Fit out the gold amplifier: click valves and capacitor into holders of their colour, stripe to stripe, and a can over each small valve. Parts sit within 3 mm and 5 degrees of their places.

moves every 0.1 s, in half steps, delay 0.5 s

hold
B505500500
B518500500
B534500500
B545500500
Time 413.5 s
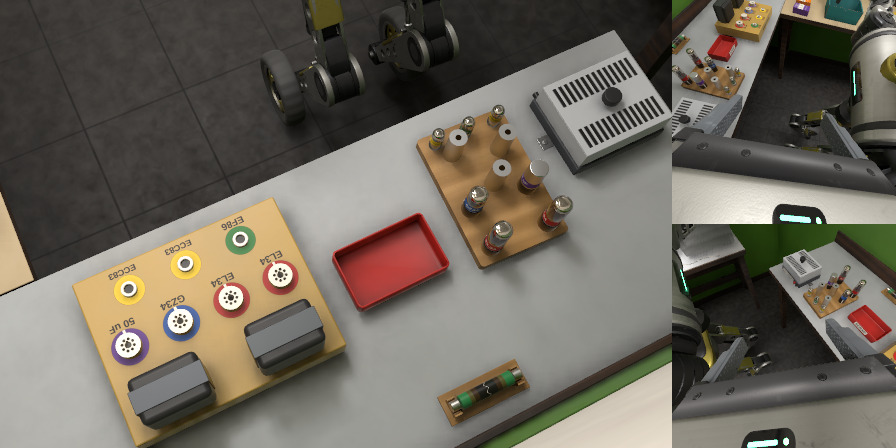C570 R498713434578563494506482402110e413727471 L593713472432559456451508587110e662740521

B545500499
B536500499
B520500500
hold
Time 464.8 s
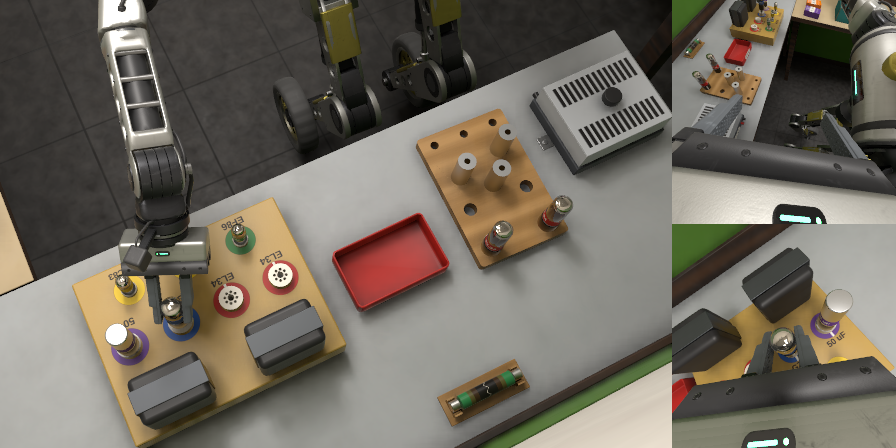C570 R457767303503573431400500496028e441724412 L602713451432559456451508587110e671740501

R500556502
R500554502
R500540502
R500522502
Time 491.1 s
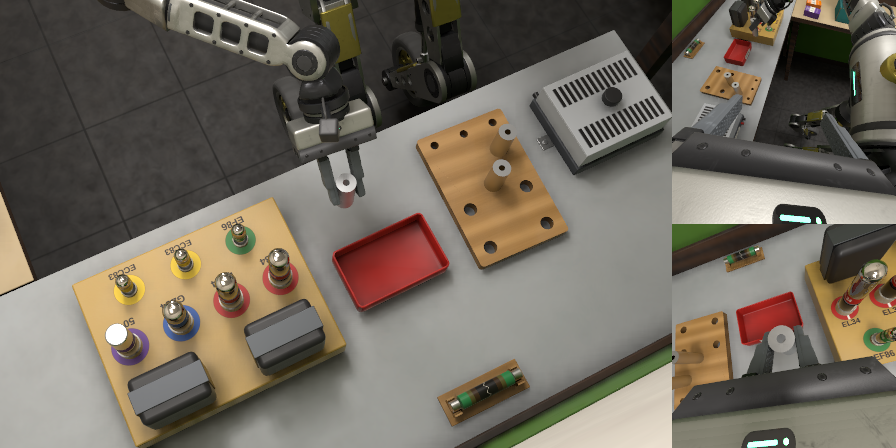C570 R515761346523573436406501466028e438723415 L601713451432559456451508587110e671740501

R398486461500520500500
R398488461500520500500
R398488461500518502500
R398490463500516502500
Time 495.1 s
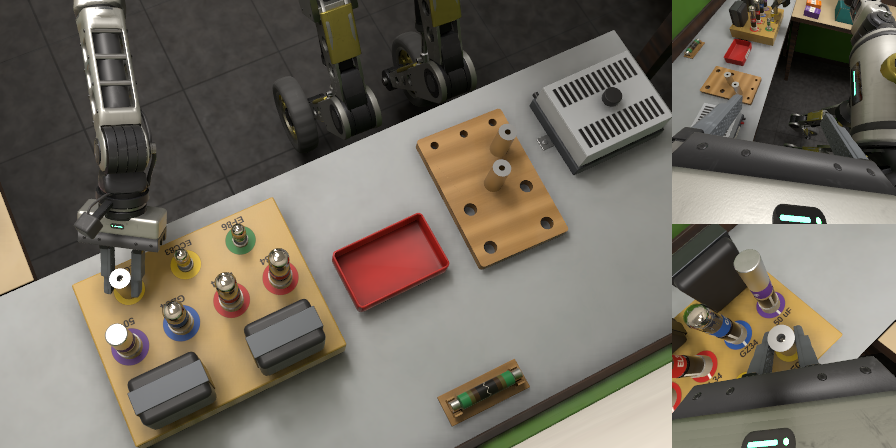C570 R437776316491571430401500513028e431729425 L602713452432559456451508587110e671740501

hold
hold
hold
R500496502
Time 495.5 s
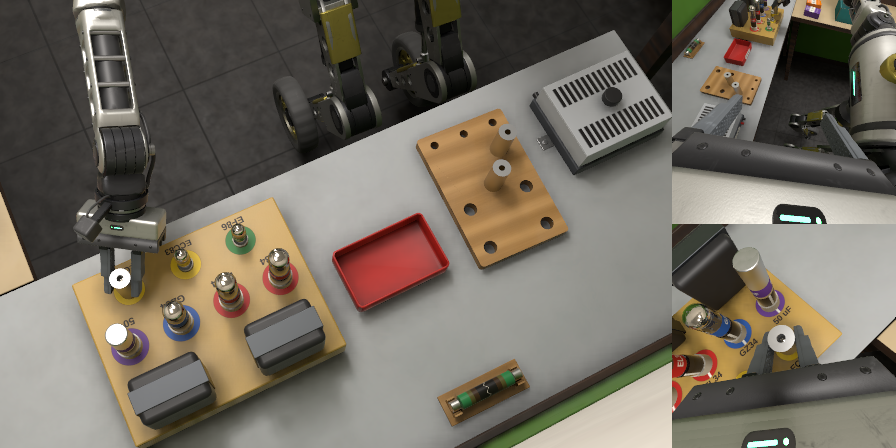C570 R437776316491573432401500513028e432729424 L601713451432559456451508587110e671740501

R503464510
R509428519
R522410534500496500500
R537410545502492498500
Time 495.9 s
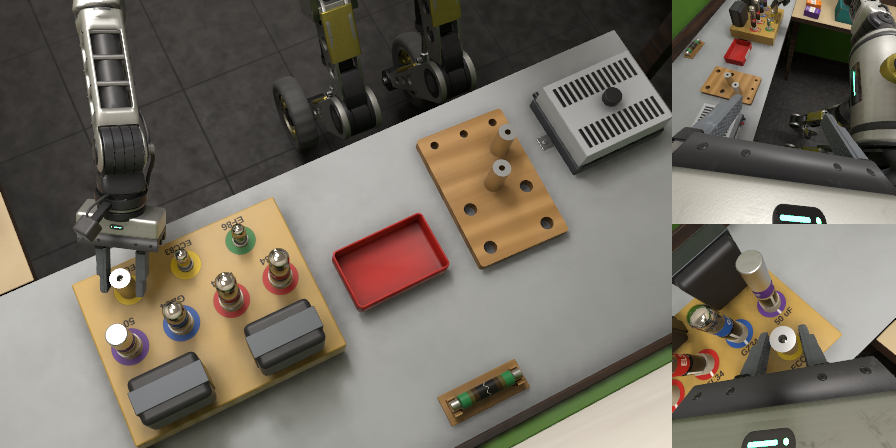C570 R437775316492573432401500512040e432728424 L602713451432559456451508587110e671740501

R553422554502492500500
R568436561500490500500
R578454567500488500500
R584468570502488500500
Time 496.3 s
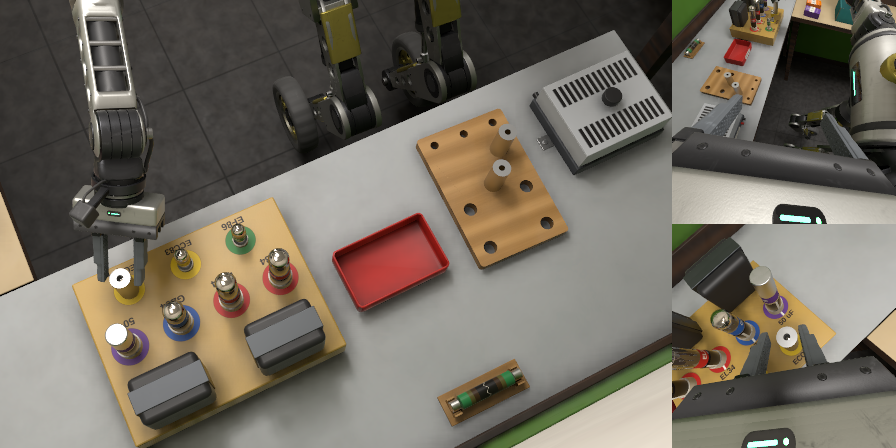C570 R439765319492573433401500511040e431728426 L601713451432559456451508587110e671740501

R590478570502488500500e495508518
R592484570502486498500e495508512
R592486570502486498500e498504506
R594488568502486498500e502498498
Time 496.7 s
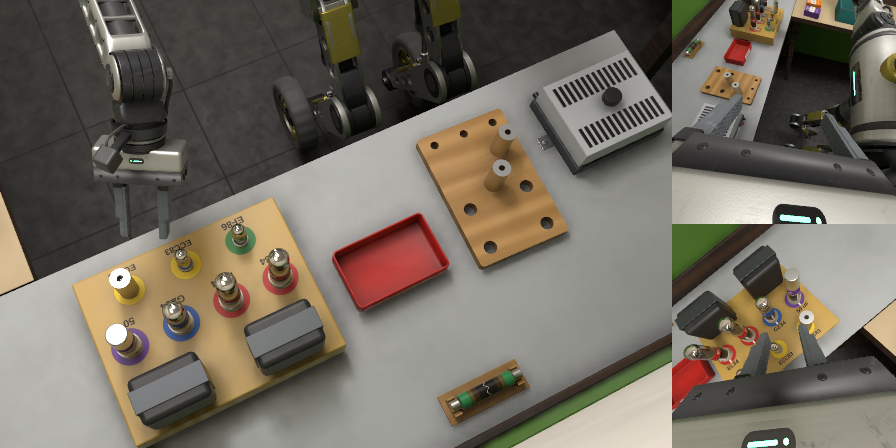C570 R451749331497573432400500504040e428728432 L602713451432559456451508587110e671740501

R600492565502484500500e505494486
R602496561502484500500e508490474
R602500557502484500500
R605504555502484498500
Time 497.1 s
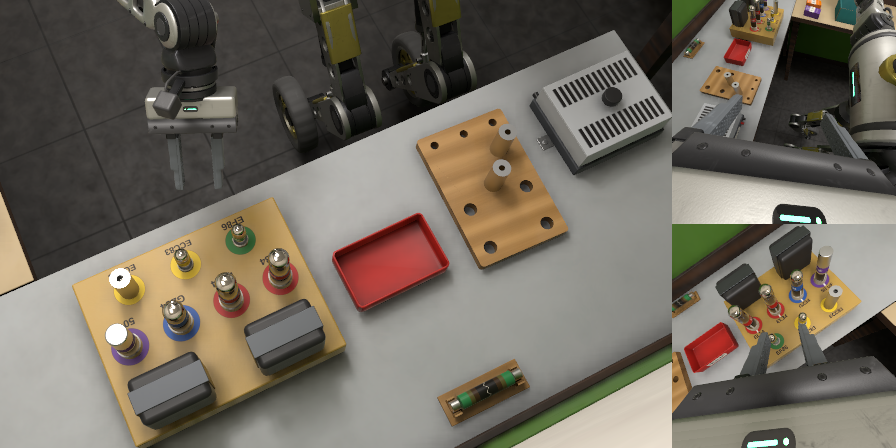C570 R469744346503574433400500495040e426729436 L602713451432559456451508587110e671740500

R607508551502484498500
R607512545502484500500e536474438
R608514539500482500500e547468433
R608516535500484500500e557466428
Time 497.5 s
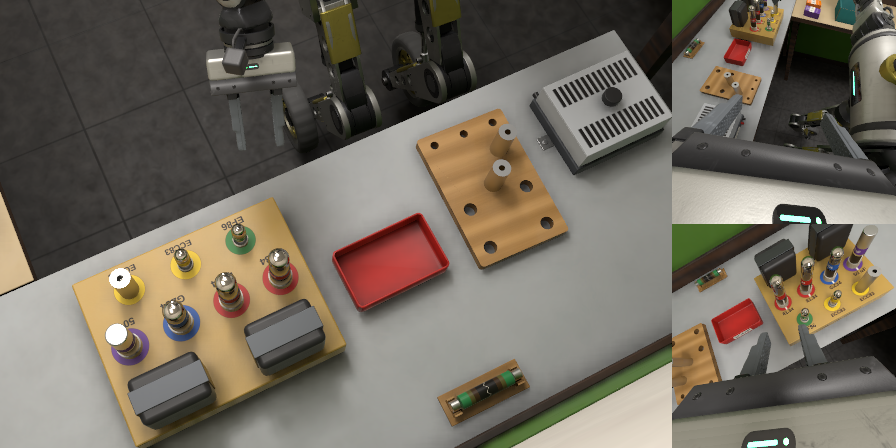C570 R490742360510574434401500484040e427728434 L602713451432559456451508587110e671740500

R610522533502484500500
R610526529502484500500
R609528523500486500500
R609530521500486498500
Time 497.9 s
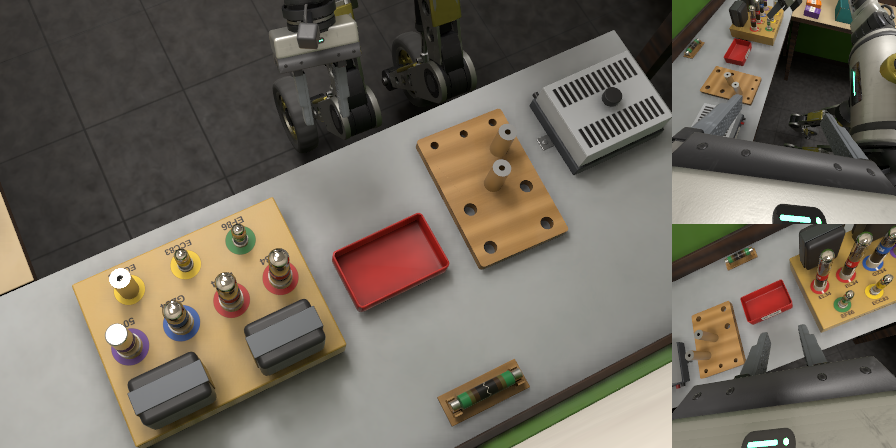C570 R513744371518575436404500473040e433724422 L601713451432559456451508587110e671740501

R611532521500486498500e602488445
R609532519500486500500
R607536519500488500500
R603544519502490500500
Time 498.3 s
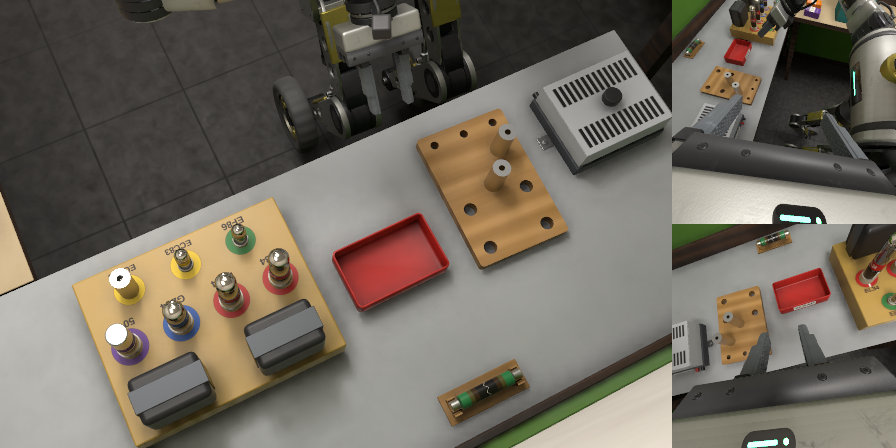C570 R536749378525575439408499462040e449717406 L602713451432559456451508587110e671740501

R591554516502490500500
R575562513500490500500
R551564509e549528491
R528556506500496498500
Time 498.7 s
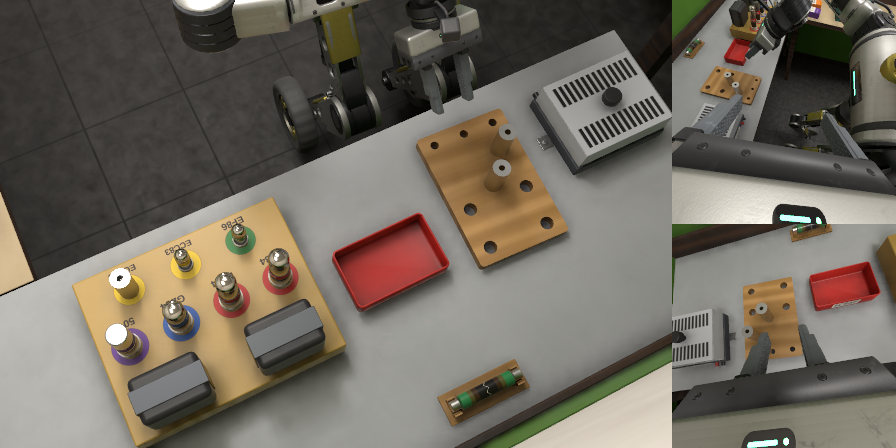C570 R560756382531575442412499453040e471715393 L602713451432559456451508587110e671740501

R510534503
hold
hold
hold
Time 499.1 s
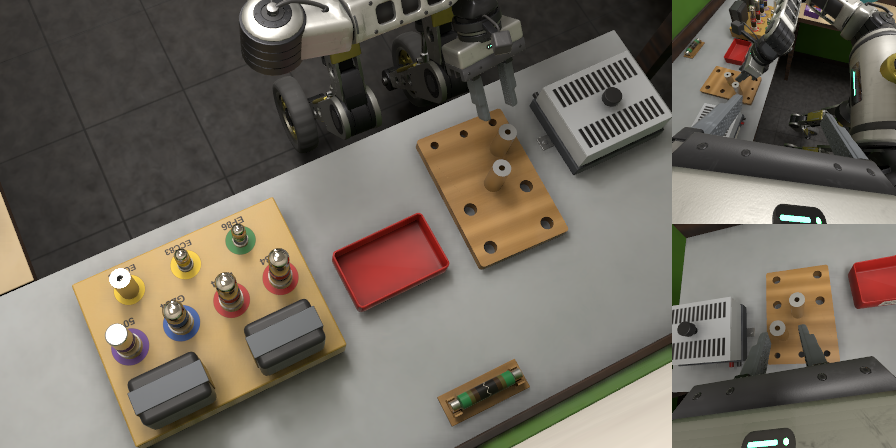C570 R578768386534576444415499447040e491720388 L602713451432559456451508587110e671740501

hold
R511522481
R522544463
R520552465
R513546481
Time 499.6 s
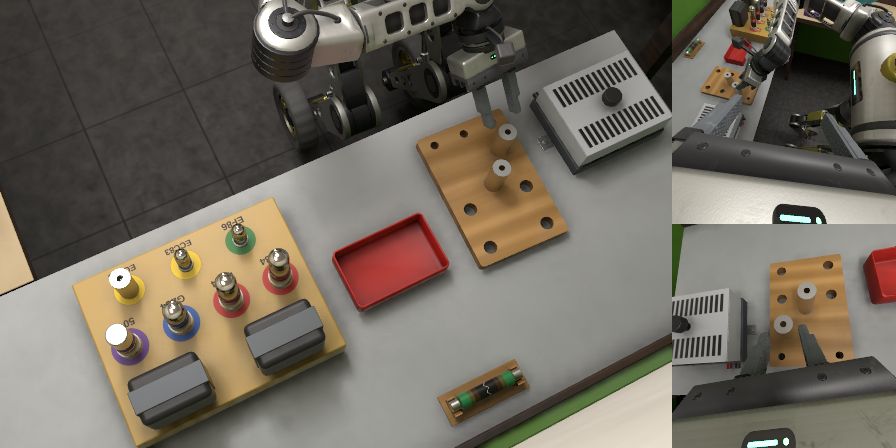C570 R580774387535575445416500446040e495724388 L602713451432559456451508587110e671740501

R507530492
R502514498
hold
hold
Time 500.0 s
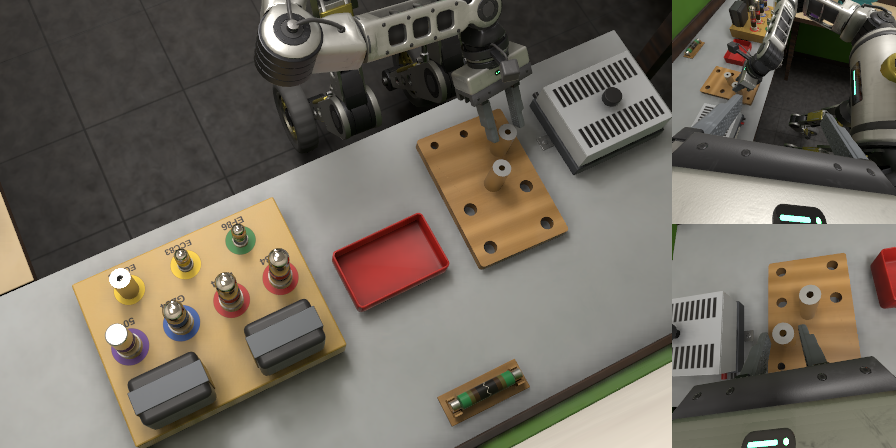C570 R583780382535576445416500446040e496726388 L602713451432559456451508587110e671740501

R500500500500500500460
hold
hold
hold
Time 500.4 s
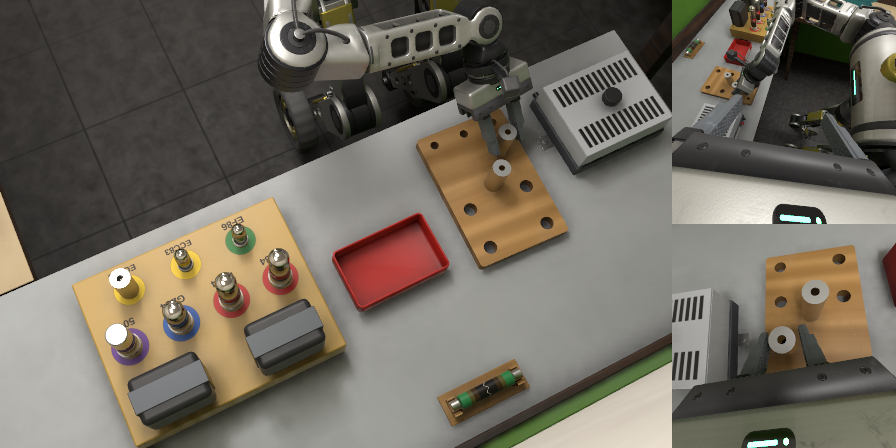C570 R584785380535575445416500446040e498731388 L602713451432559456451508587110e671740501

R496496500
R486478495500502500500
R471456486e470468502
R445448476500506500500
R420450467500508500500
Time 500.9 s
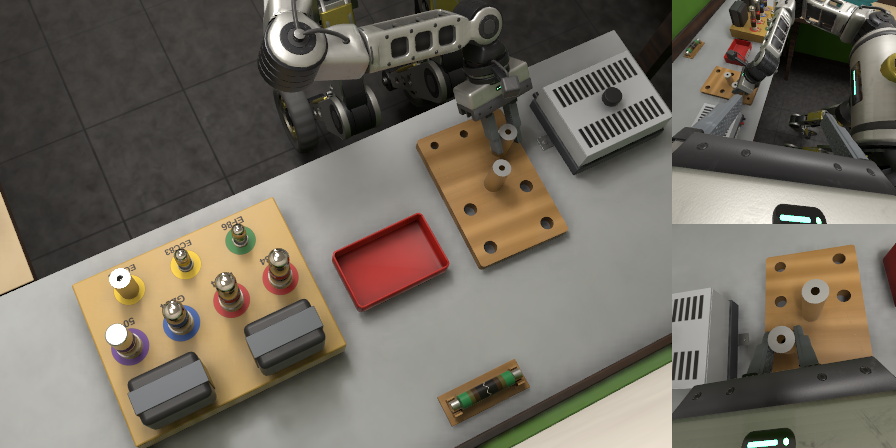C570 R584785380535575445416500446028e498731388 L602713451432559456451508587110e671740501

R406460460500510500500
R401464457500512500500
R401468457500514502500e404480532
R399470457500514502500
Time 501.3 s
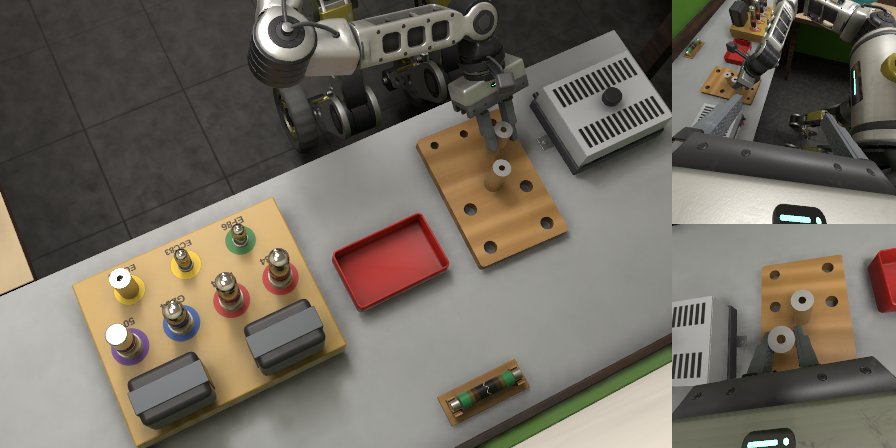C570 R580779378535575444415500447028e494728388 L602713451432559456451508587110e671740501

R399472457500516500500
R399472457500516500500
R399474457500516500500
R397476457500518502500e430498551
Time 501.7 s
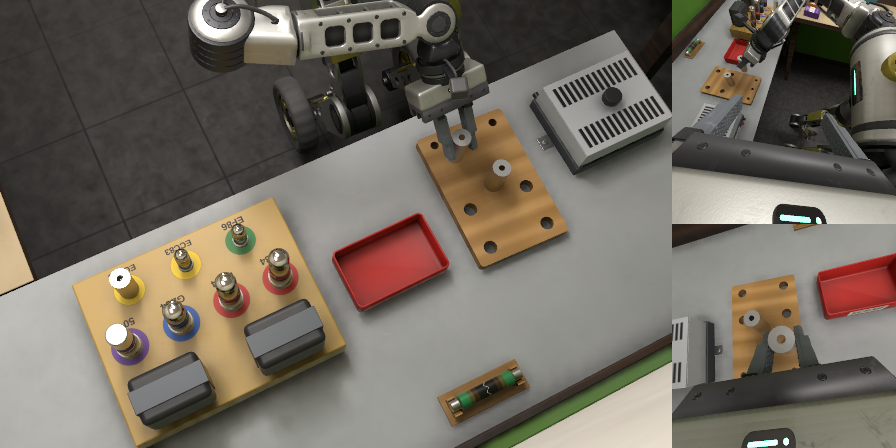C570 R560770369530575442411501454028e474723391 L602713451432559456451508587110e671740501

R397480457500518502500
R397482457500518500500
R395484455500518500500
R395484457500516500500
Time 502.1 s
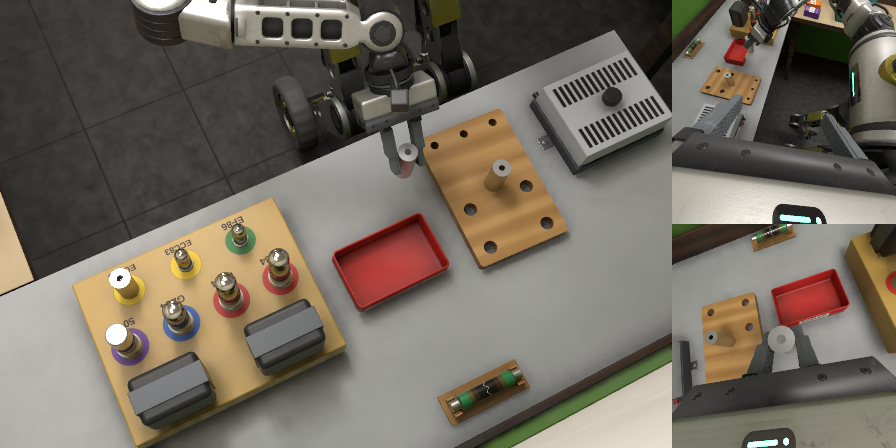C570 R538764360524575439407500464028e455722400 L601713451432559456451508587110e671740500

R397486457500516500500
R397490457498516502500
R397492457498516502500
R395492457500514500500
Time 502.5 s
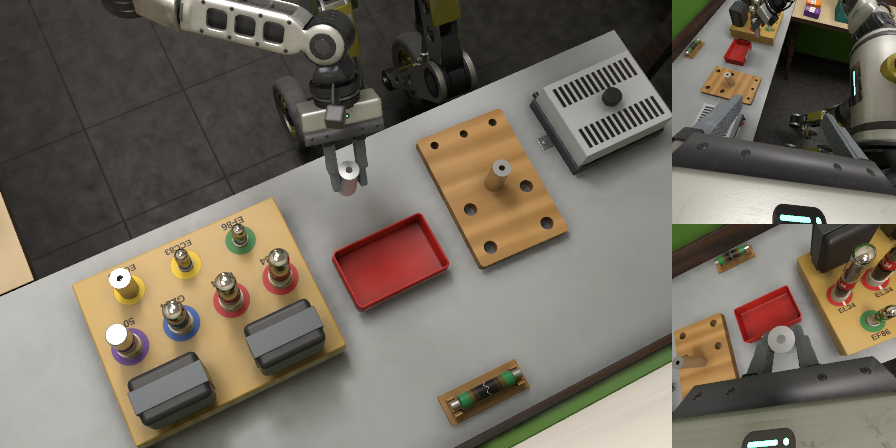C570 R516760351515576436403500477028e442723411 L602713451432559456451508587110e671740501

R395494457500512500500
R397496457500512500500
R404500460500510500500
R416502464500508500500
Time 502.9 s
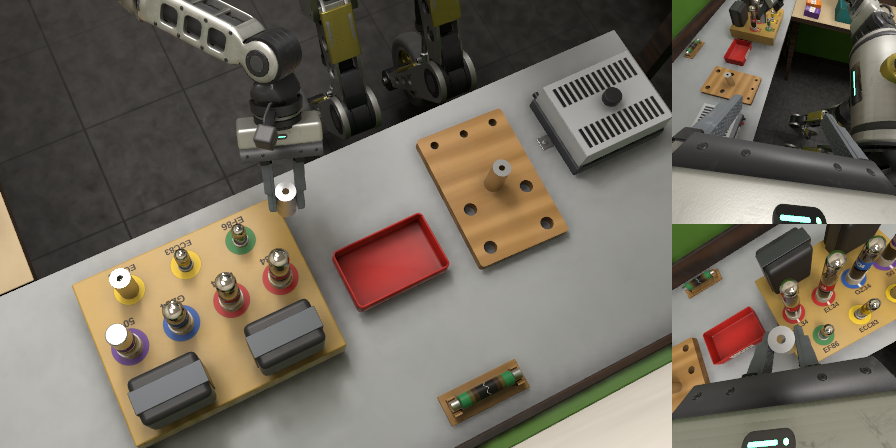C570 R493757341507575435401500489028e434725421 L602713451432559456451508587110e671740501

R434510474498506502500
R453516481
R475512490500502500500
hold
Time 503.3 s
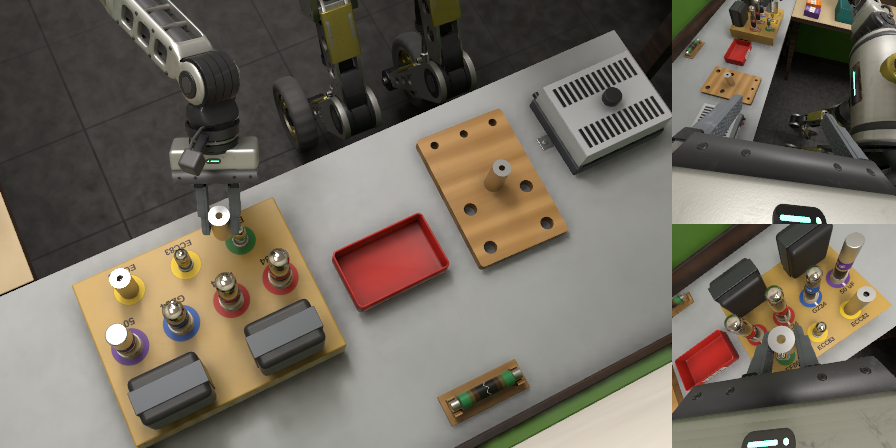C570 R471756331502576435400500498028e431727426 L601713451432559456451508587110e671740501

hold
R502500500
R500504500
R500518500
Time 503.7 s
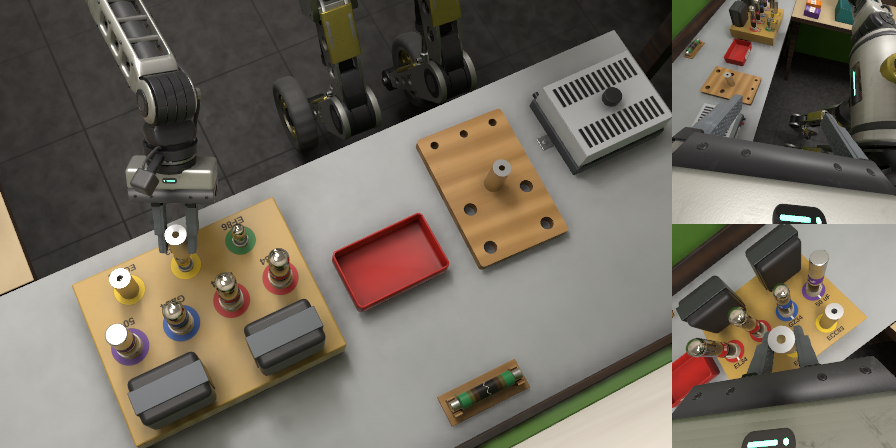C570 R458759326499575434400500501028e430727428 L601713451432559456451508587110e671740501

R500536500
R500548500
R500550500
R500548502
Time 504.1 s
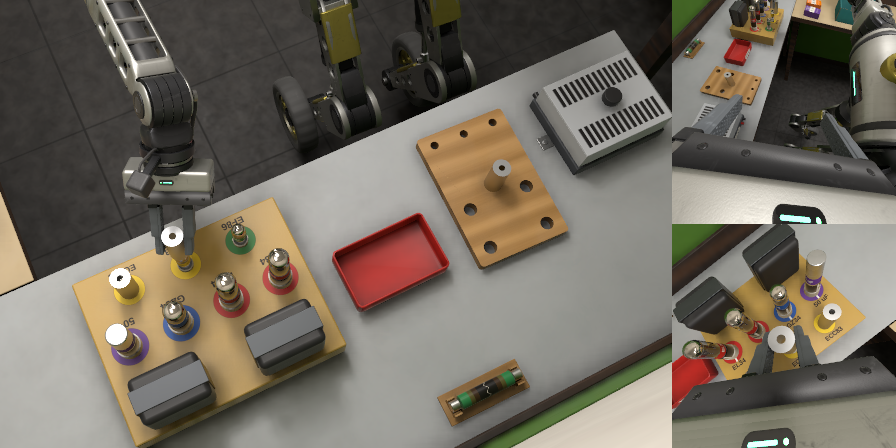C570 R458759326499575434400500501028e430727428 L602713451432559456451508587110e671740501

R500542500
R500530500
R500520500
R502510500
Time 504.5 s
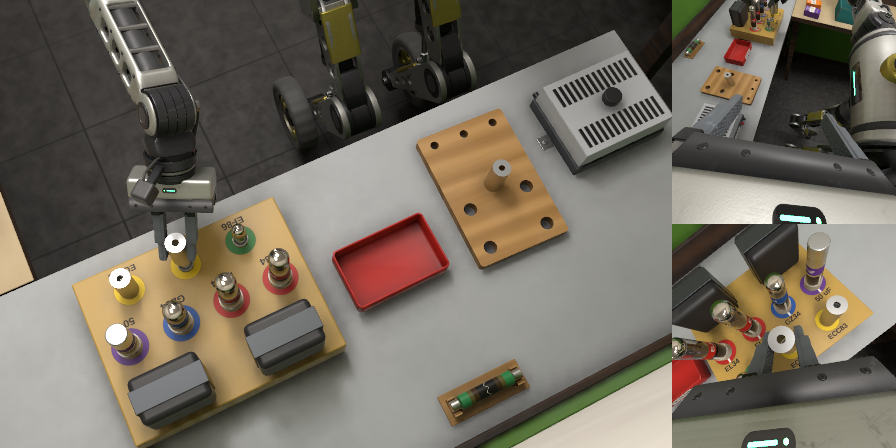C570 R458767326499575434400500501028e430728428 L601713451432559456451508587110e671740501

hold
hold
hold
hold
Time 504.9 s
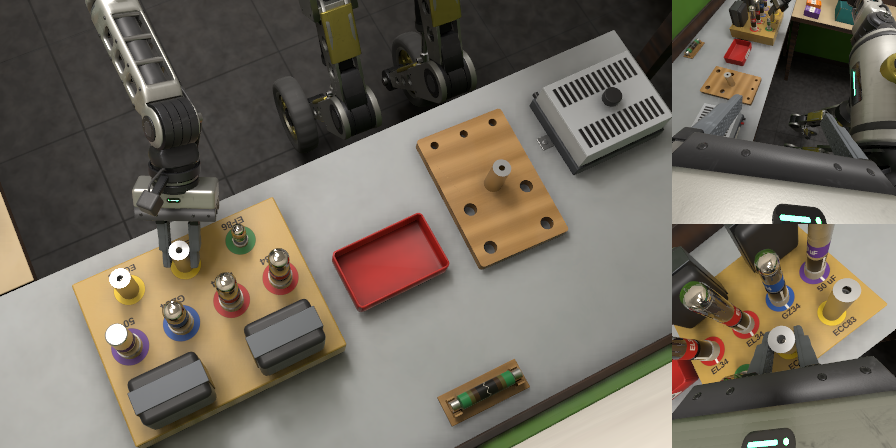C570 R458775326499575434400500501028e430728428 L601713451432559456451508587110e671740501

R500512500
R500526500
R500542500
R500554500
R502554500
R502552502
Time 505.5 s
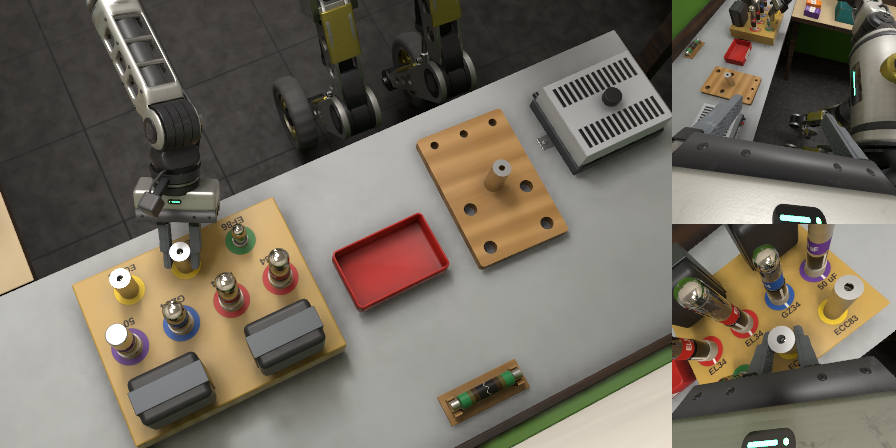C570 R458776326499575434400500501028e430728428 L601713451432559456451508587110e671740501

R502538502
R502522502
R502508502
R502498502
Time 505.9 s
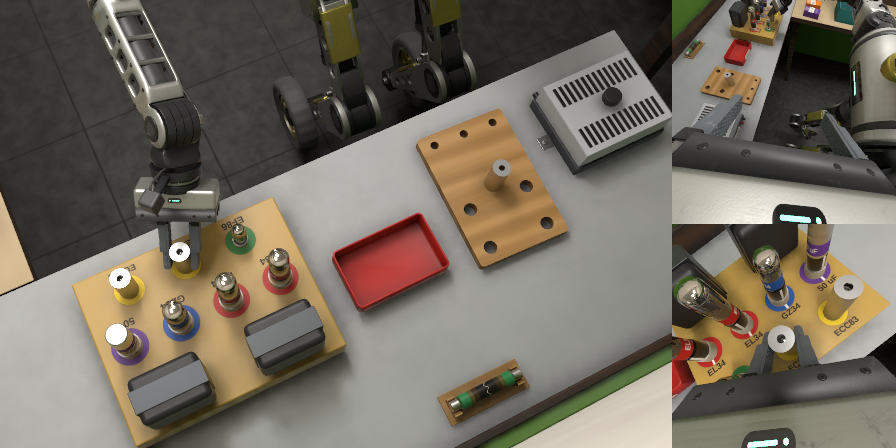C570 R458776326499573431400500501028e429728428 L602713452432559456451509587110e671740501

R502494500
R502494500
hold
hold
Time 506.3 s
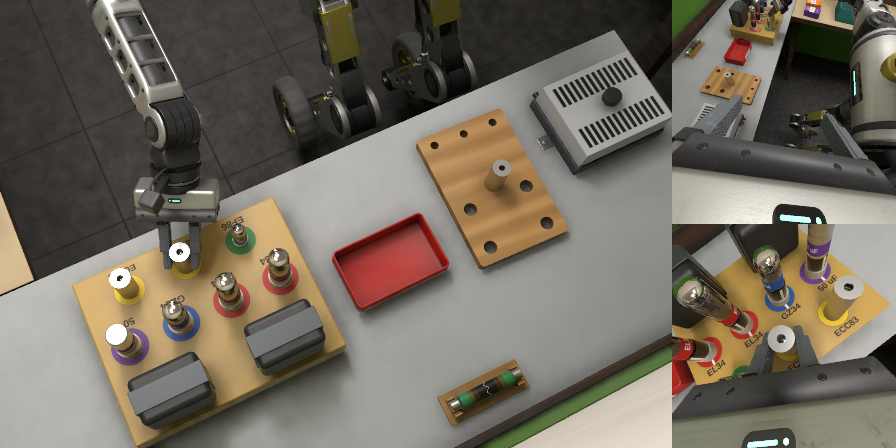C570 R458776326499573432400500501028e429729429 L602713452432559456451508587110e671740501

R502494500502502500512
hold
hold
hold
R500484506
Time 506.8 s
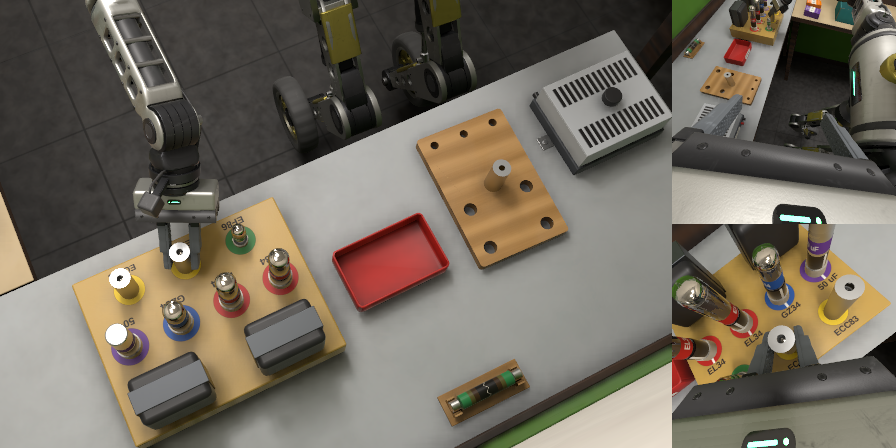C570 R458776326499575434400500501027e429728428 L601713451432559456451508587110e671740501

R503446514500498500500
R514418527500496500500
R529412540500494500500
R551422551500492500500
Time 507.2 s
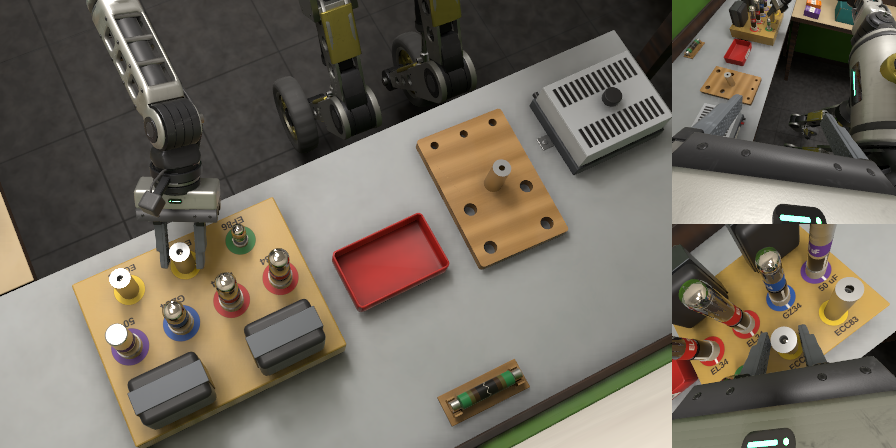C570 R458775326499575434400500501039e430728428 L602713451432559456451508587110e671740501

R568442561502490500500
R580464565502488500500
R588482568500488500500
R592494566500488500500
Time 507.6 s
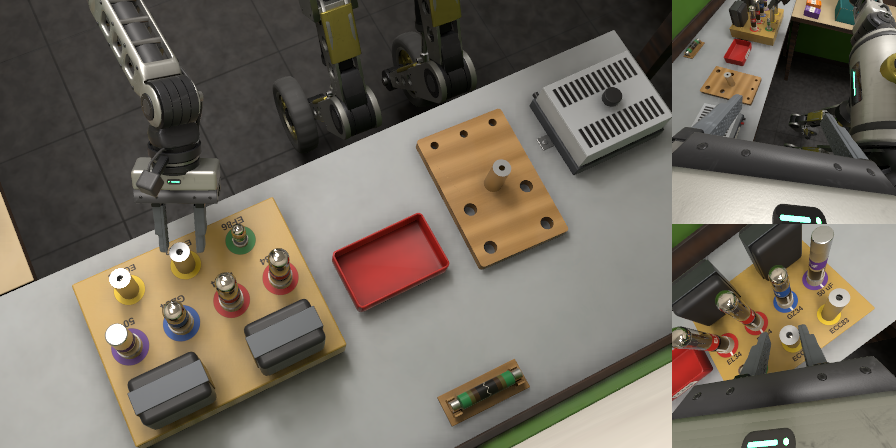C570 R460763330500575434400500499039e429728430 L601713451432559456451508587110e671740501

R596502565502486500500
R598506561502484500500
R600508557502484500500
R603510551502484498500
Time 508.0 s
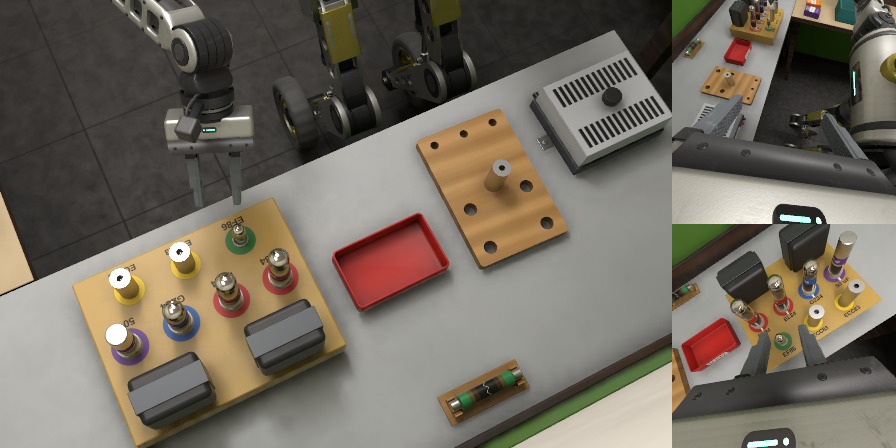C570 R475751343505575434400500492039e427727433 L602713451432559456451508587110e671740501

R607514543502484498500e536490440
R610516537500482500500e547486431
R610518531500482500500e559486426
R611520523502484500500e569486422
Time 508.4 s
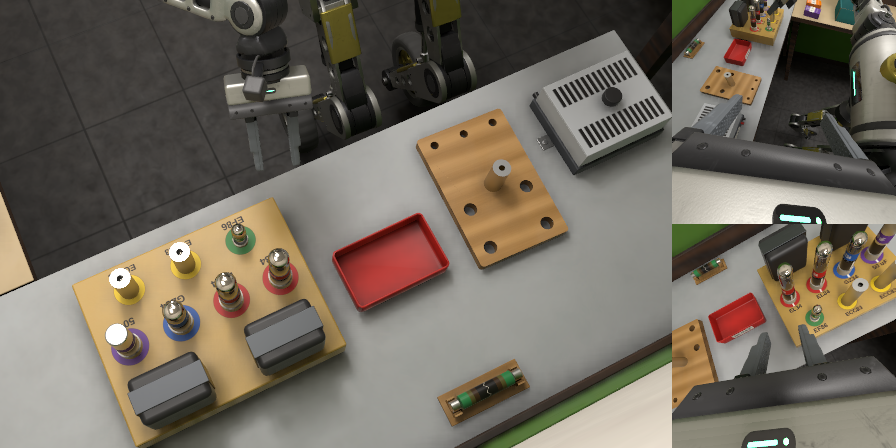C570 R495751357512575435402499481039e429727430 L601713451432559456451508587110e671740501

R611520517502486500500
R611522511500486500500
R612526507500484500500
R610528503500486498500
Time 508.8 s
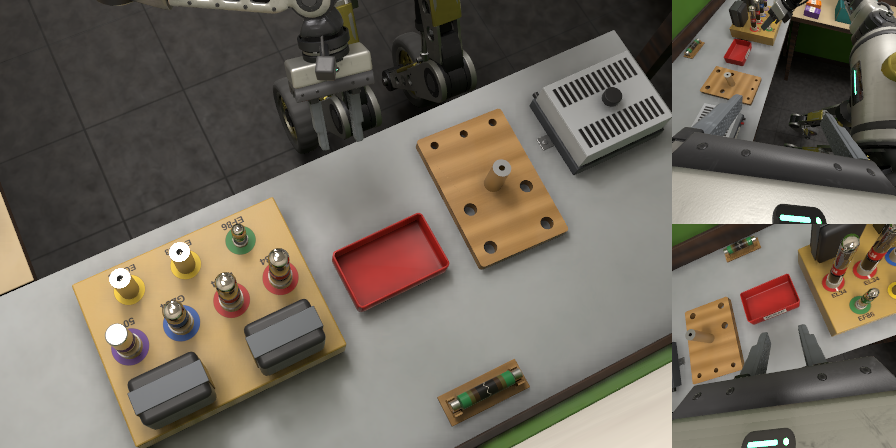C570 R518754366520576438405500469039e436725418 L601713451432559456451508587110e671739501

R610530501500488498500
R606532501500488500500e599510462
R600536501500490500500e590508472
R582540501500492500500
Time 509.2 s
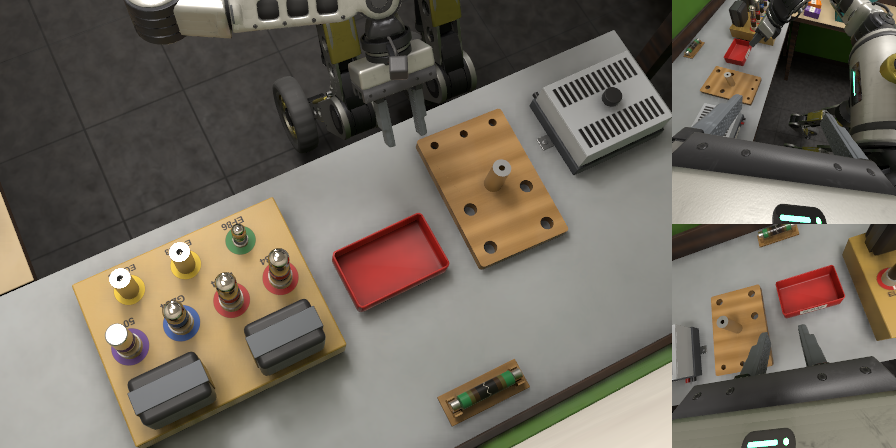C570 R542759370526576441409499459039e454723401 L602713451432559456451508587110e671740501

R558544502500494500500
R534534500500496498500
R514516499
R502504500
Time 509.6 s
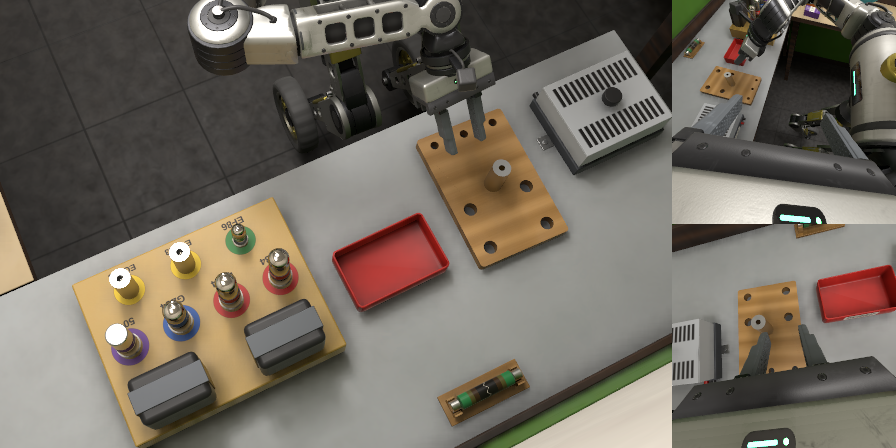C570 R566766371531576444413500451039e475725391 L602713451432559456451508587110e671739501

hold
hold
hold
R511522481
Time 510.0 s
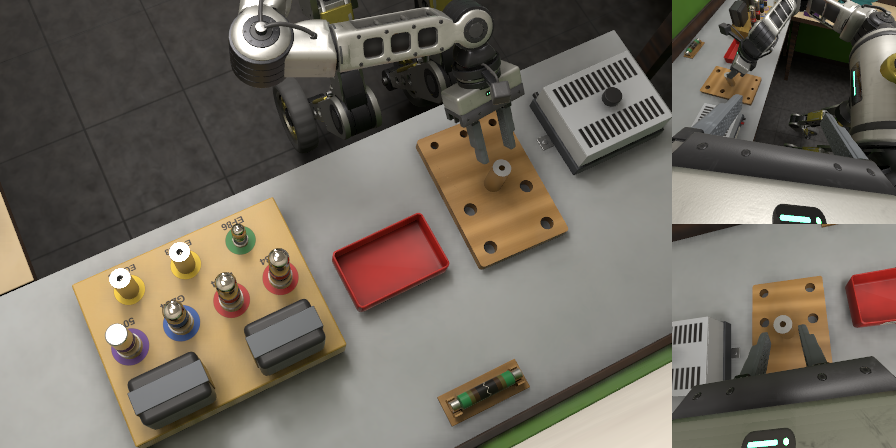C570 R577774371533576445415500448039e487728388 L602713451432559456451508587110e671740501

R520544463
R520554465
R511546479
R505530492
R500514498
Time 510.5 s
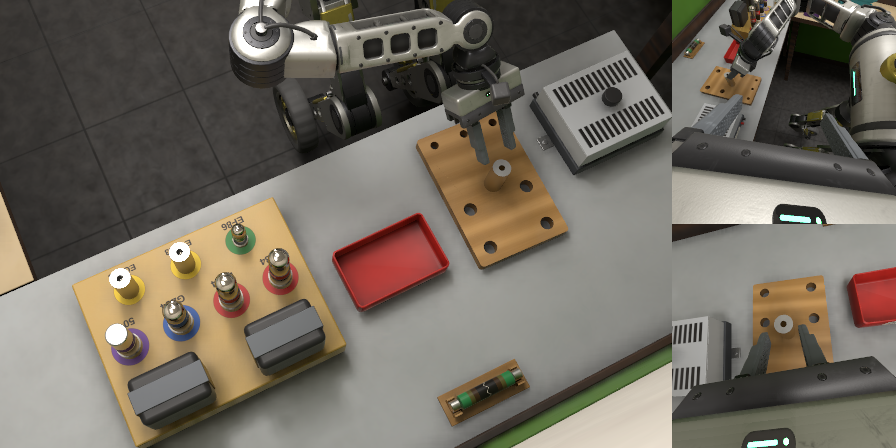C570 R577774371534576445415500448039e487729388 L601713451432559456451508587110e671740501

hold
hold
R500500500500500500460
hold
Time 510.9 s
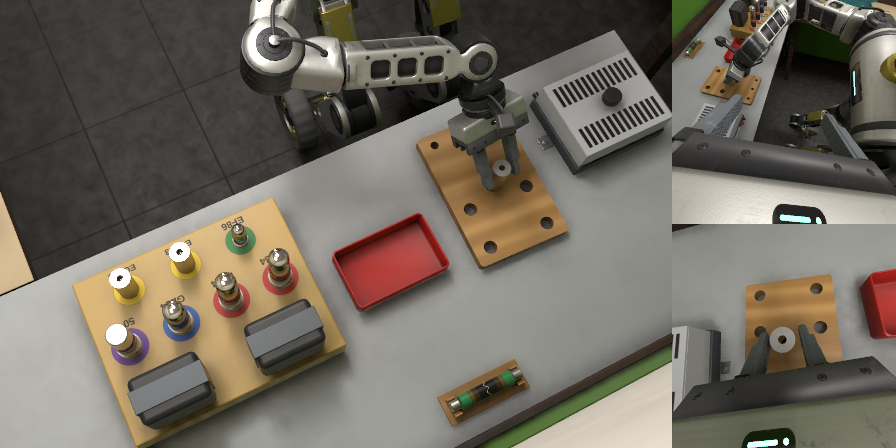C570 R581784364534576445415500448039e491734388 L602713451432559456451508587110e671740501

hold
hold
R498496500
R490478497500502500500
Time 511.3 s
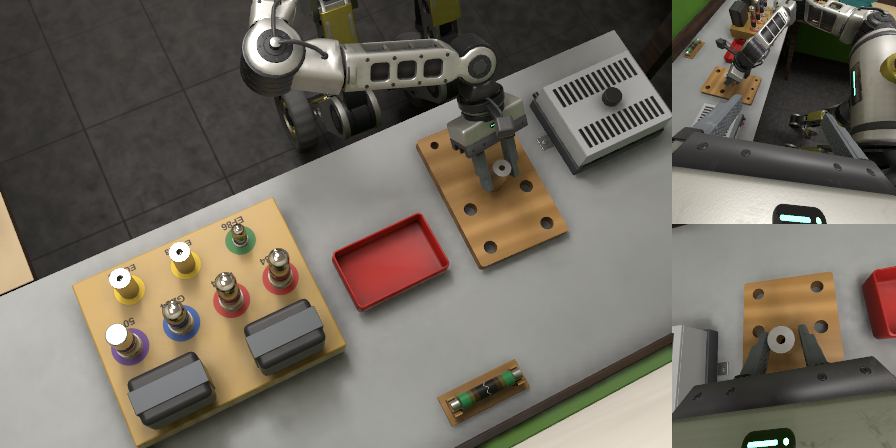C570 R581785364534576445415500448038e491735388 L602713451432559456451508587110e671740501

R474458492
R445454486500504500500e452466505
R419458479500508500500
R406466474500510500500
R402472473500512500500
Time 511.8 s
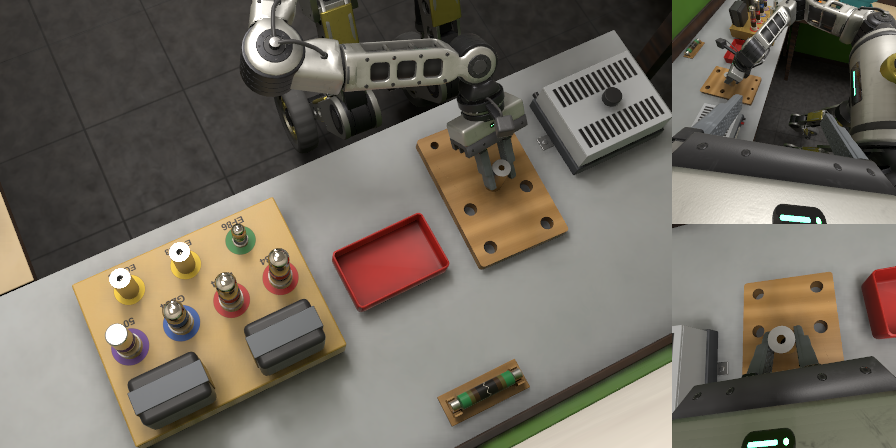C570 R580785364534576445415500448028e491735388 L602713451432559456451508587110e671740501

R400474471500512500500
R400476471500514502500
R400478473500514502500
R400478473500516500500e431488544
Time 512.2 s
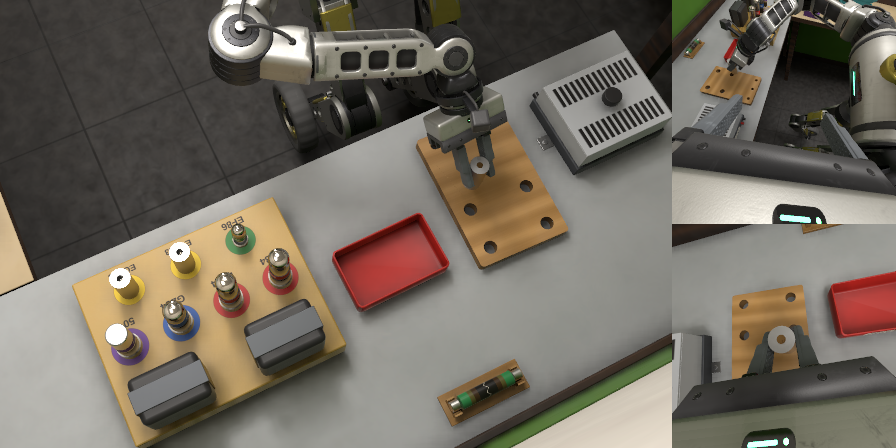C570 R567775361531576443412500452028e480729389 L602713451432559456451508587110e671740501

R398478473500516500500e433488548
R398478471500516500500e437494550
R398478471500514500500
R398478471500514500500
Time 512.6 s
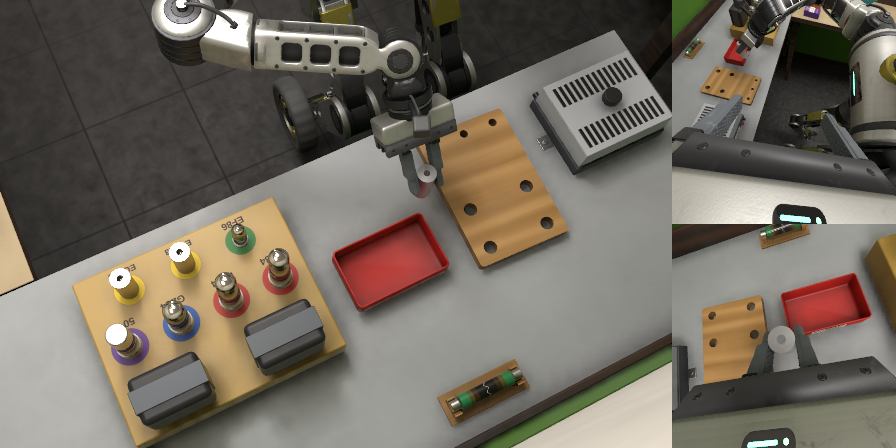C570 R546770355526576441408500460028e462728396 L601713451432559456451508587110e671740501

R400478473502514500500
R400478473500514502500
R400478473500514502500
R400480473500512500500
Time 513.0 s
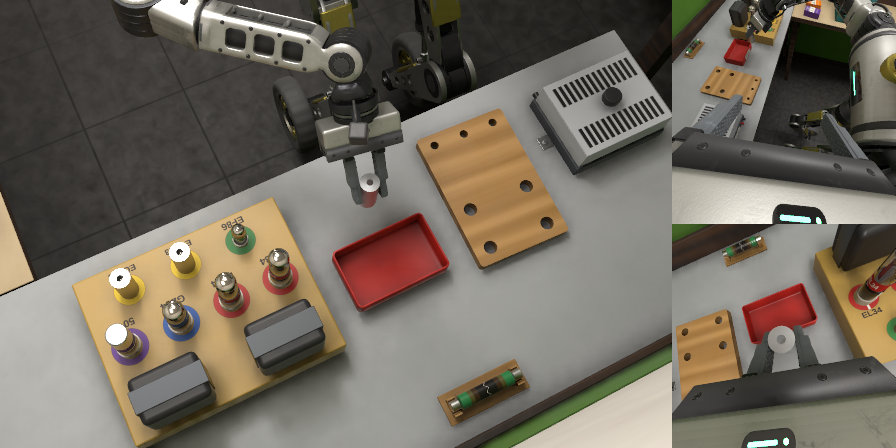C570 R524765348519576438404500471028e447726406 L602713451432559456451508587110e671740501

R407484476500510500500
R417490478500508500500
R435500482
R453510487
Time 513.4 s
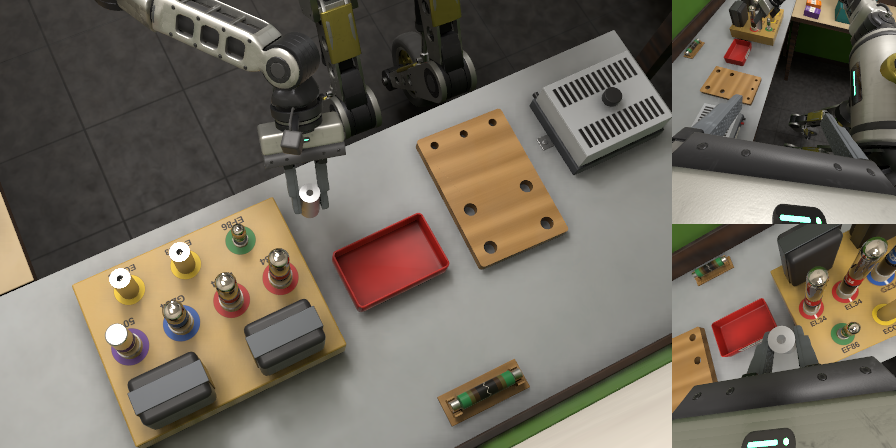C570 R502760342512576437402500481028e437726417 L602713451432559456451508587110e671740501

R476508494
R492504499
R500500500
hold
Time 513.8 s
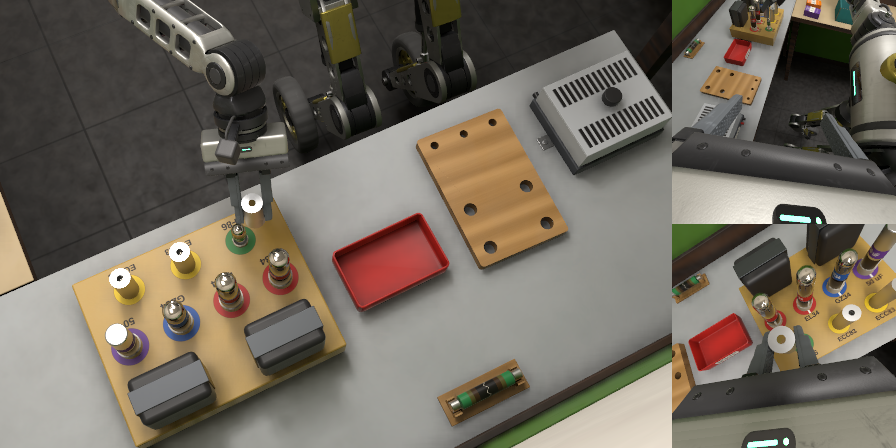C570 R483757337508577436401500488028e431727425 L602713451432559456451508587110e671740501

R500502500
R500518500
R500538500
R500550500
R500550500
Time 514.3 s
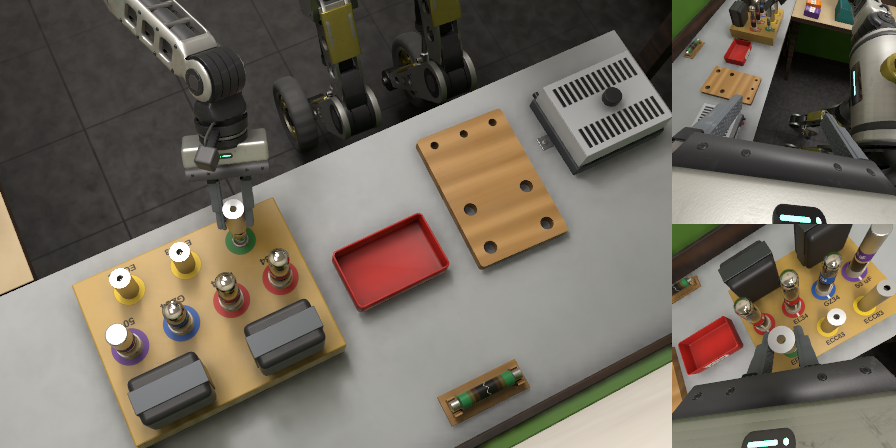C570 R478759336508577436401500488028e430727427 L602713451432559456451508587110e671740501

R502548500
R500540500
R500530500
R500520500
